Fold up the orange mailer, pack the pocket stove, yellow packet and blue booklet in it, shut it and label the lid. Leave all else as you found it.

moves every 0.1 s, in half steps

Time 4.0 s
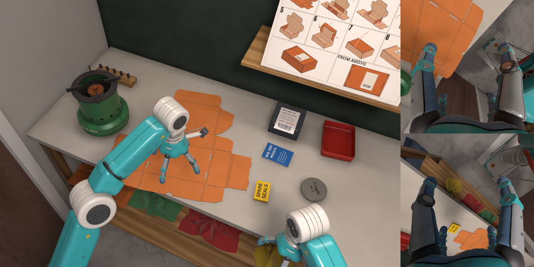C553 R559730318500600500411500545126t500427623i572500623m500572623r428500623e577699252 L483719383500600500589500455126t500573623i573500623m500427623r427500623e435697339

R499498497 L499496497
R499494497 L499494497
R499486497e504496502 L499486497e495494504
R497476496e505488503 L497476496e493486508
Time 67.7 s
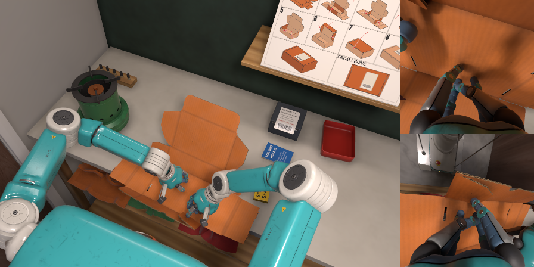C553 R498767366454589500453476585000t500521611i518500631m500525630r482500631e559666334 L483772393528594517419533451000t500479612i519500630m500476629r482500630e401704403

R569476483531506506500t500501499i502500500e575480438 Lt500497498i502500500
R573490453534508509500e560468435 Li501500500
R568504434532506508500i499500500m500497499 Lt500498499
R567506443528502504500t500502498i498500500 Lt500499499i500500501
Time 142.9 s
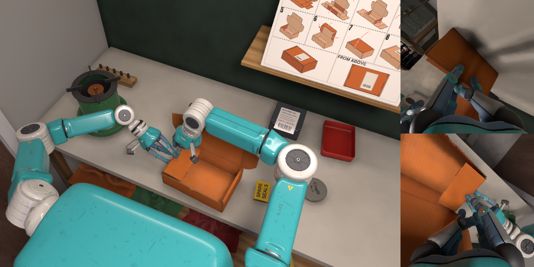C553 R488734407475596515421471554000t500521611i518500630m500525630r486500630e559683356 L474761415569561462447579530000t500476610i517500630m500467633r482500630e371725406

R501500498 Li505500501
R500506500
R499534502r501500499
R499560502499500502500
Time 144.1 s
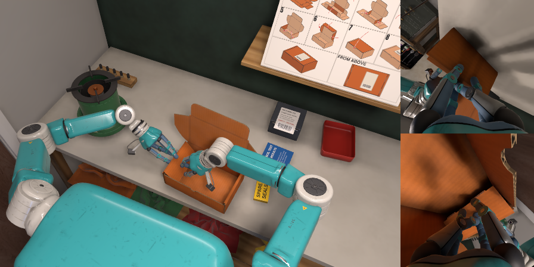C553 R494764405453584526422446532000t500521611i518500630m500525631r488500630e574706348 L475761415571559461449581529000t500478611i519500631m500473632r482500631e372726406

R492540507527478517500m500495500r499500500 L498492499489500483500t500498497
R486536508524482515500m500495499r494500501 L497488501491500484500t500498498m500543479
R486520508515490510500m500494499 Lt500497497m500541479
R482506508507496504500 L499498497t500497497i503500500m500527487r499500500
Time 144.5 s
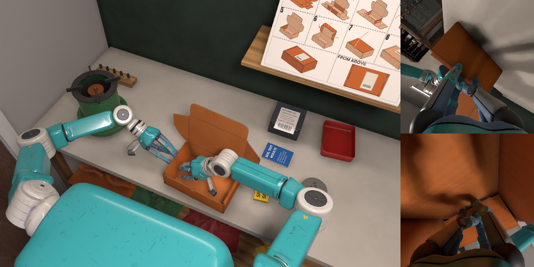C553 R492771407442575532425436515000t500521611i518500630m500523631r488500629e576716344 L475759415575551458456586525000t500481613i521500631m500481630r479500631e371730404

R481496510m500494499 Lt500497496i502500500m500507497r501500500
R479496509502498501500t500501498m500494499 L502500496i501500500m500503500
R479494509t500502498m500495499 L506500494t500498497i499500500m500500501r502500500
R478494511m500495499 Lm500500501
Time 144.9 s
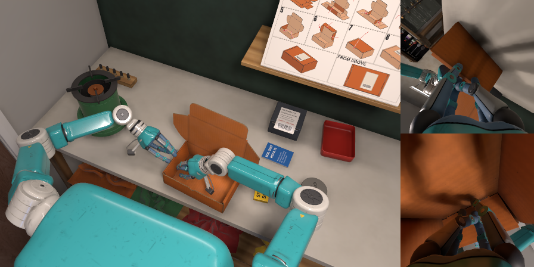C553 R489771408442575532424436513000t500518613i518500630m500519630r488500630e574717345 L474759415575551458456586525000t500480611i521500631m500475631r479500631e370730403

R478494511t500502498m500496499 L508498493t500499498i498500500m500500499r501500500
R476492510t500502497m500496499 L509498491499500497500i498500500m500500499r501500500
R476490510m500497500 Lm500501500r502500499
R477490508m500497500 Lt500498498i501500500m500502500r503500499
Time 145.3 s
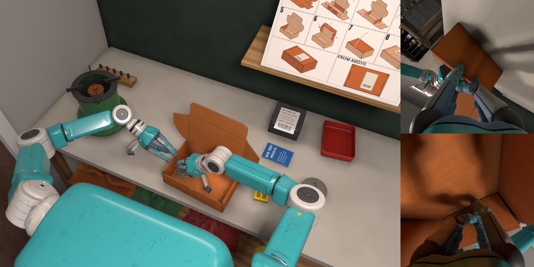C553 R487771410442575532424436514000t500516613i518500630m500517629r488500630e572717346 L474759416575551458456586525000t500480610i519500631m500474631r478500632e370730403

R478490506t500503496m500499501 L510500490i501500500r503500499
Rm500498501 L511500488498500499500i499500500r505500499
Rt500503495m500497501 Lr506500498
Rm500497500 Lt500499499i498500500m500502500r507500498
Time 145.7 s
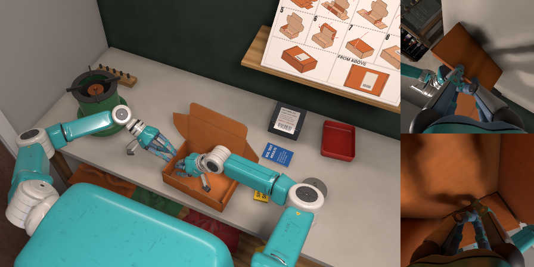C553 R487771410443575532424436514000t500512615i518500630m500515630r487500630e571717347 L474759416575551458456586525000t500480610i518500631m500474631r481500631e370730403

Rm500498500 Lt500498499i501500500m500503500r507500498
Rm500501500 Li501500500m500502500r501500500
Rt500506494m500502501 Lr498500501
Li502500500m500502500
Rt500505494 L512504491
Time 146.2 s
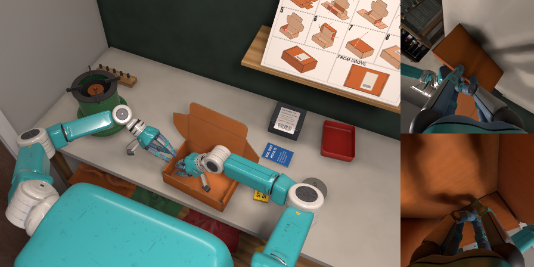C553 R486771410443575532424436514000t500511614i518500630m500514630r487500630e571717347 L474759415575551457456586525000t500479611i517500631m500473632r484500630e370730403

Rt500506493m500504502 L512512491
Rt500505493 L511520492r497500501
Rt500507492m500507502 L511524492
L512524491m500504499
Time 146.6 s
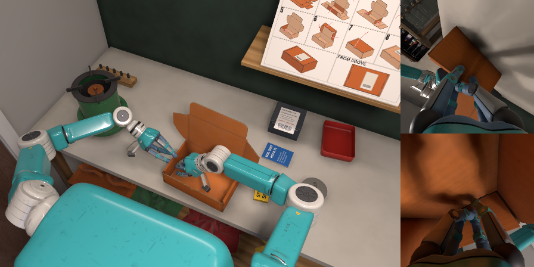C553 R486771410443575532424436514000t500509614i518500630m500513630r487500630e571717347 L474762416575550458456587525000t500479610i516500630m500470632r485500630e371731403

Rt500508493m500508501 L510524490t500499498m500508499r499500500
Rm500509502 L510520490t500499499m500512498r498500500
Rm500510502 L510516490t500499500m500517498
Li504500501m500520497r495500501
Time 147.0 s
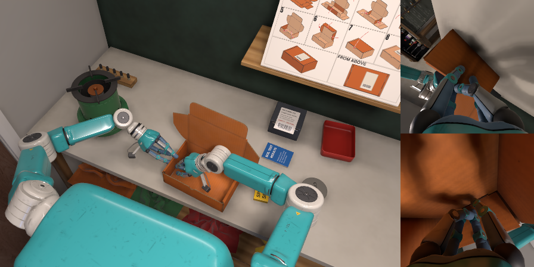C553 R486771410443575533424436514000t500508614i518500630m500513630r487500630e571717347 L474764416576550458457587524000t500478609i515500630m500464632r485500630e371733402

Rm500511502 Lt500502503m500523497r493500501
Lt500499500m500525496
Rm500512502 Lt500500501i505500501m500527496r493500501
Lt500499499m500529495r495500501
Rm500513502 L510514490t500499500m500531494
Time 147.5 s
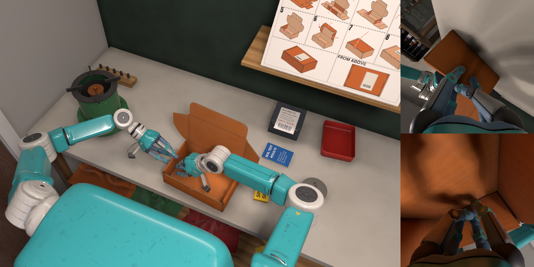C553 R487771410443575533424436514000t500508615i518500630m500513630r487500630e571717347 L474764415576549458457587524000t500477610i515500629m500464633r484500629e371733402

Rt500508492m500514502 L510518490t500498498m500533493
Lt500498498m500535493
Rt500509491m500515502 Lt500499500m500537491
Rt500509492 Lt500498499m500539491r495500502
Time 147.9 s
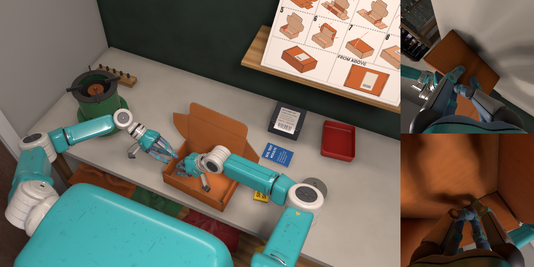C553 R487771410443575533424436514000t500508614i518500630m500513630r487500630e571717347 L474764416576549458457587524000t500476610i515500629m500464633r484500629e371733402

Rm500516503 Li505500502m500541489
Rm500517503 L510518490t500499499m500543488
Li507500502m500545487r491500502
Rm500519503 Li508500502m500546486r490500502
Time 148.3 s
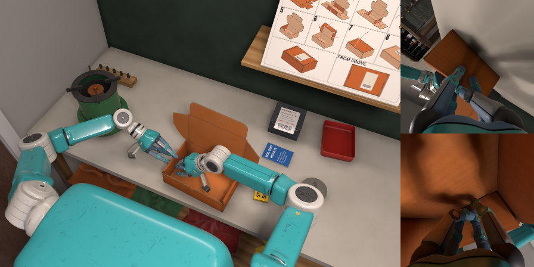C553 R486771410443575533424436514000t500509614i518500630m500513630r487500630e571717347 L474764416576549458457587524000t500476610i514500630m500464633r485500630e371733402

Rm500520503 L510522490t500499499i511500502m500548484
Rt500508492 L510526490i512500502m500550483
Li515500502m500551481r489500502
Li510500502m500552481r489500502
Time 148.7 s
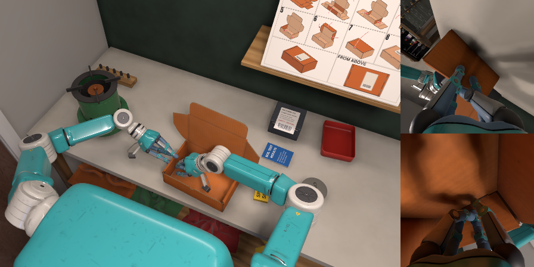C553 R487771410443575533424436514000t500510613i518500630m500514630r487500630e571717347 L474764416576549458458587525000t500476610i516500631m500464633r485500630e371733402

Rm500518502 Lr488500502
Li510500501m500553481r488500502
Rm500521503 Li511500501r488500502
Li510500501
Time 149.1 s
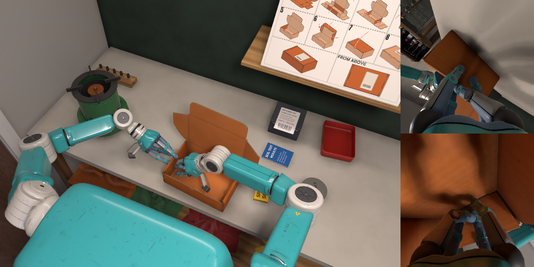C553 R486771410443575533424436514000t500512611i518500630m500514628r487500630e571717347 L474764416576549457458587525000t500476610i517500630m500464633r484500630e371733402

Rm500523504
R488492500m500522504
R491494500t500506495 Li510500502
R495496497 Li508500502
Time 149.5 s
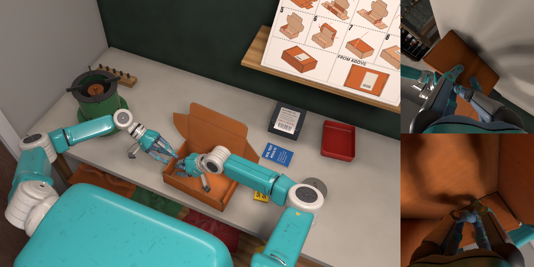C553 R487771410443575533424436514000t500512611i518500630m500515629r487500630e571717347 L474764416576549458458587525000t500476610i518500630m500464633r484500630e371733402

R497498496
Rt500505495 L510518490i507500502
L508510489i508500502
Rm500517502 L507502490i508500502
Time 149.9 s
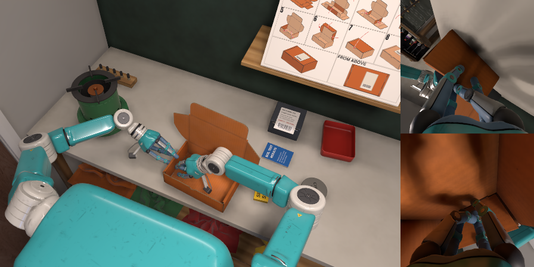C553 R487771409442575533424436513000t500514610i518500630m500518630r487500630e572717346 L474764415576549458457587524000t500476610i517500630m500464633r480500631e371733402

L507496490m500552481r490500502
Rm500518503 L507490490i509500502r491500502
Ri500500501m500520503 L507486490r493500501e502488505
L507482490
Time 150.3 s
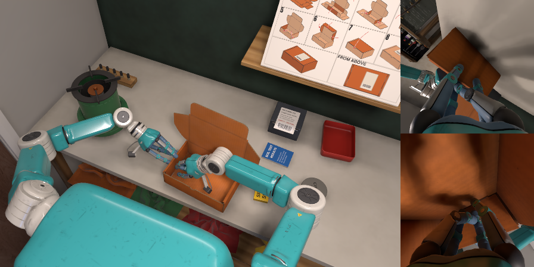C553 R488771409442575532425436513000t500515609i518500630m500517630r487500630e572717346 L474762415575551458456586525000t500477611i519500631m500471632r473500632e371731403

Rm500518503 L507482492t500498498r498500500
R489494503i501500500 L507488490t500498498i507500501m500543478r499500500
R486492504i502500500 Lt500496496i504500501m500519493r501500500
R483492507i501500500m500518502 L509494491t500496495m500505498r501500500
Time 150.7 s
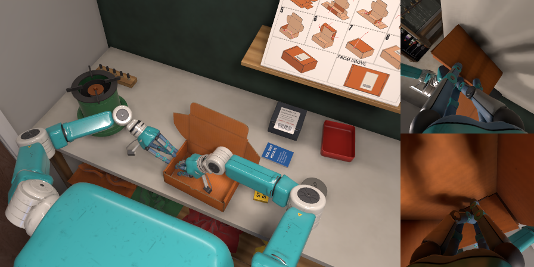C553 R487771409442575532424436513000t500514610i515500630m500517630r487500630e572717346 L474760415575551458456586525000t500481614i523500632m500480631r473500632e370730403

R482490508i503500501 Lt500496494i502500500m500501500r502500500
R482490508t500504496 Li502500500m500500501r503500500
R481490506m500520503 Lt500496495i499500500m500501500r504500499
Ri504500501m500521503 Lt500498498i503500500m500501500r506500499
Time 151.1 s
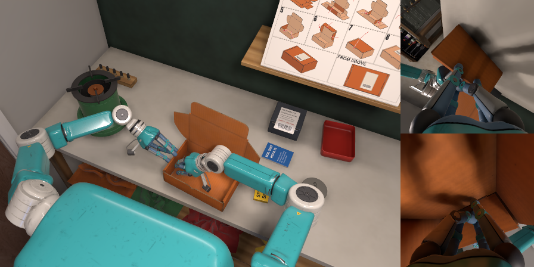C553 R487770410442575532424436514000t500514610i517500631m500515629r487500630e571717347 L474760416576551459456586525000t500480611i521500631m500473632r472500632e370729403

R482492504i502500500m500522503 Li498500499m500503499r508500499
Ri502500500 Lt500499498i499500499m500506499r507500499
R485492503m500523503 Li497500499r509500498
Ri502500500m500524503 Li503500500m500505499r512500498
